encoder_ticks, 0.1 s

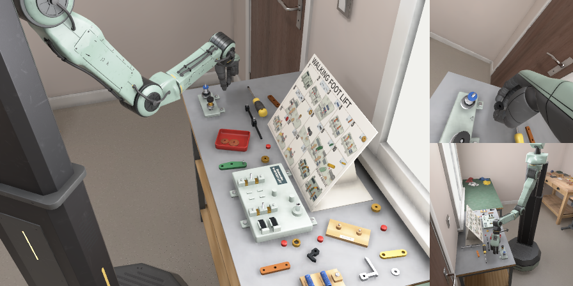R joints 20 24 74 21 -65 -35, 714 -146 79, 3 0 -100, 98 19 3, 18, tips 19 38 148, 31 76 150, 8 75 150, -13 50 71. Torso joints 735. Base. Camera -578 -664 965, 70 31 -65, 37 -93 -5
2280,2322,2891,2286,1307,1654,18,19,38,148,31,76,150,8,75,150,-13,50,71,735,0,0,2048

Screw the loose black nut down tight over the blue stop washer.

2283,2329,2924,2302,1255,1630,3,20,45,146,30,73,149,8,72,149,-13,51,69,735,0,0,2048
